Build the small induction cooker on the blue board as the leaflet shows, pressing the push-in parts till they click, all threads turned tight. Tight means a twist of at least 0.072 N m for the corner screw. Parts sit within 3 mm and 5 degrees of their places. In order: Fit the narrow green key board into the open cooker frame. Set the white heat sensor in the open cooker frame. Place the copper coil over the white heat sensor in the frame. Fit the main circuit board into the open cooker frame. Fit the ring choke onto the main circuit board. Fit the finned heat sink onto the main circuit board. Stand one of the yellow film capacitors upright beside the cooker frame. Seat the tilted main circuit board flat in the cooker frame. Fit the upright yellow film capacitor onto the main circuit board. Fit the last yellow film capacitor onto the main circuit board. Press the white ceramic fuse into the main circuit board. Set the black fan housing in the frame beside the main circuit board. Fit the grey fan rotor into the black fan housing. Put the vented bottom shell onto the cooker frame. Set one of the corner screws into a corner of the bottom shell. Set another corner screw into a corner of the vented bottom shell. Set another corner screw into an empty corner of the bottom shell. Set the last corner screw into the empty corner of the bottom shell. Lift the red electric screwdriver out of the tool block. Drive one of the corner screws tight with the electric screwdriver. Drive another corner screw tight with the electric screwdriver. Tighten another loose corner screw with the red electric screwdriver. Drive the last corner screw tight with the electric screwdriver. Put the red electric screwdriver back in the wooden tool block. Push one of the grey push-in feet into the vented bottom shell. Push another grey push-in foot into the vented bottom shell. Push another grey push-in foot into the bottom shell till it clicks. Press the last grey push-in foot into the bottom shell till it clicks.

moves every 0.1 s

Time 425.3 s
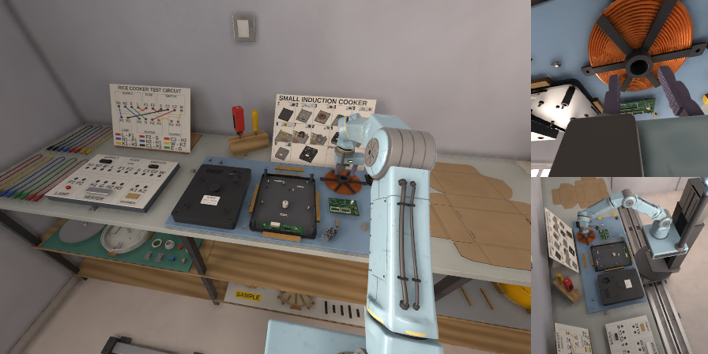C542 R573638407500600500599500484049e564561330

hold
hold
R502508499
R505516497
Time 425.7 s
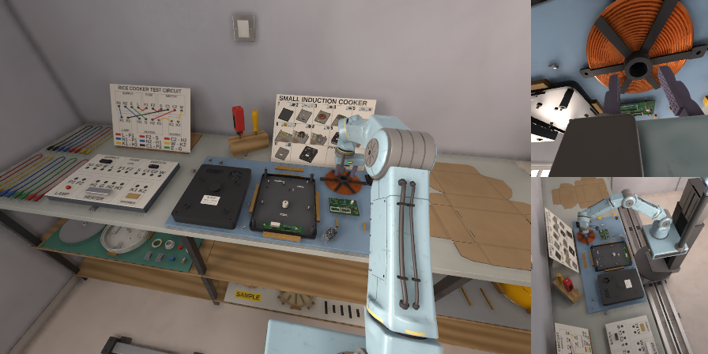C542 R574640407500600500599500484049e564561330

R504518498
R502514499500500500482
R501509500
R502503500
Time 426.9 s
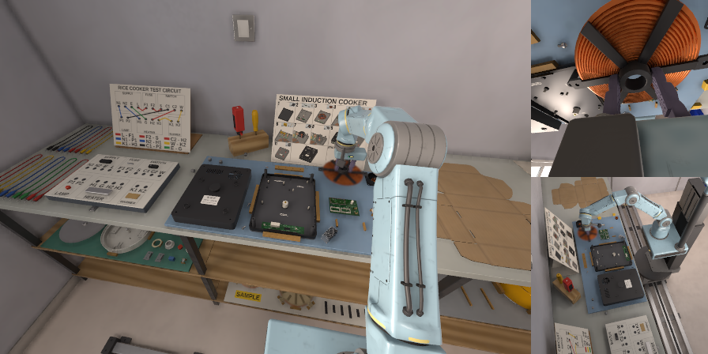C542 R568629402500600500599500484040e562555326

R452489474
R447498471500500500500
R448499471
R448499471
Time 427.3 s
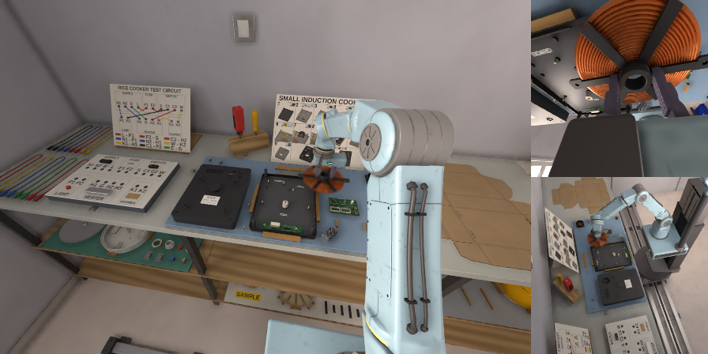C542 R545628390500600500599500484040e552545316

R447499471500500500500
R448499471
R449501472
R450507473
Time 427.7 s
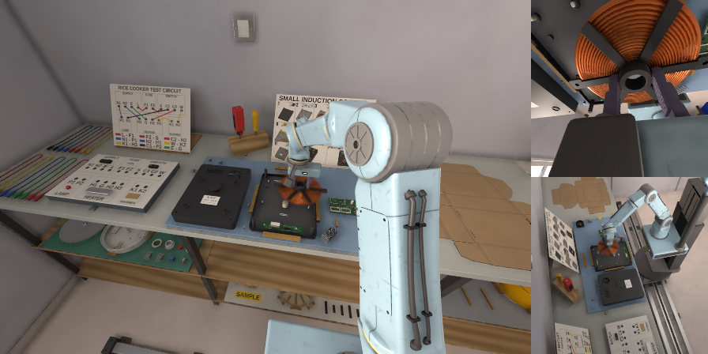C542 R522628377500600501599500484040e542539308

R457514477
R474522486
R490525494
R498517499500500500500
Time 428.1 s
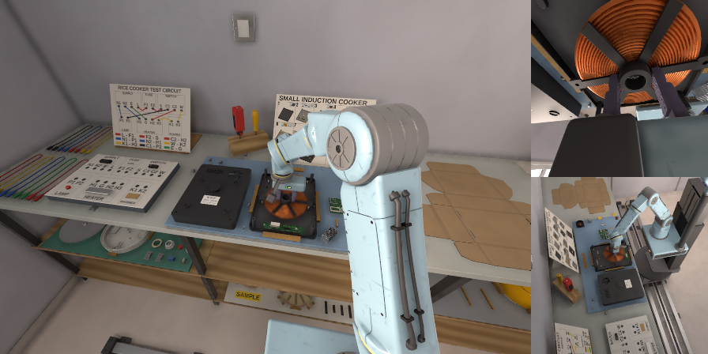C542 R512638372500600500599500484040e536540308

hold
hold
hold
R501500500
R501502500
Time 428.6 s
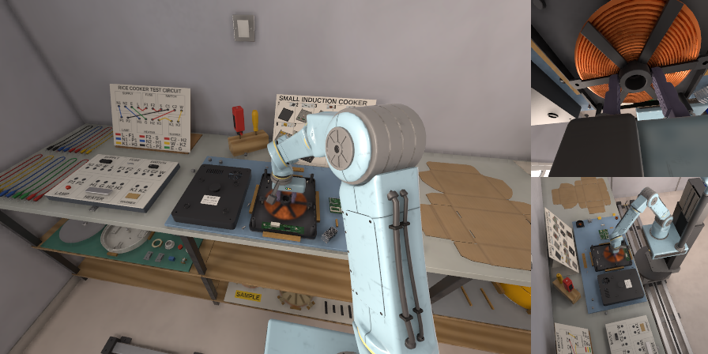C542 R513639372500600501599500484040e536540309

R501504501
R500504501
R500504500
R500504499
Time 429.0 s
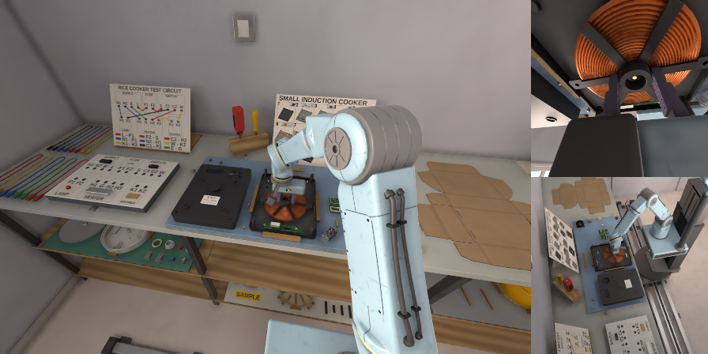C542 R513641372500600501599500484040e535541310

R500504500
R500504500
R500505500
R500504500
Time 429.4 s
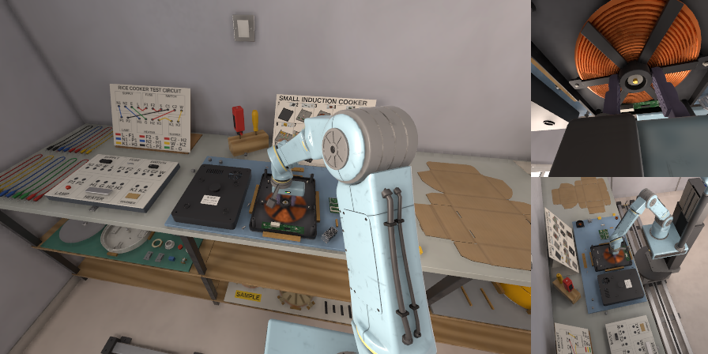C542 R512643372500600501599500484040e535542311

R500504500
R500504500
R500504500
R500499500
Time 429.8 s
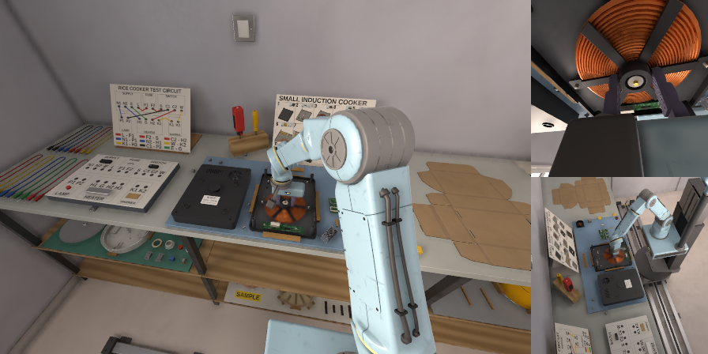C542 R512644372500600501599500484040e535542312

hold
hold
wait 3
R500500500500500500510
R500500500500500500507
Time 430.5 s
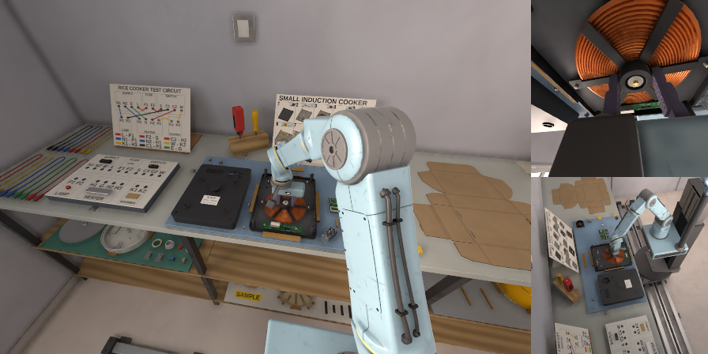C542 R512644372500600501599500484041e535542311

hold
hold
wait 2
R499499501
R499491500
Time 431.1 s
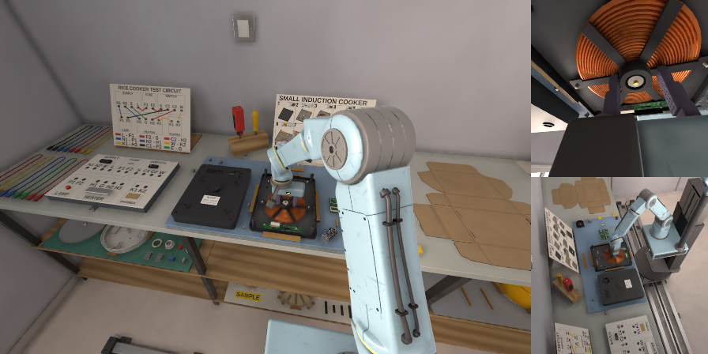C542 R512643372500600501599500484047e535542311

R501482500
R512481500
R525486501500500500471
R541492502
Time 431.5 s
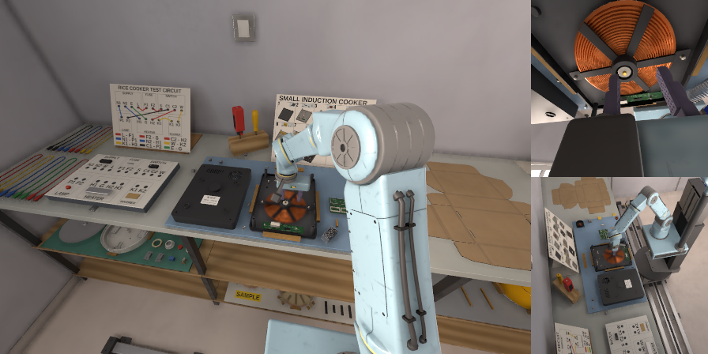C542 R518636372500600501599500484044e538539308

R552497502
R558500503
R559500502
R559500502
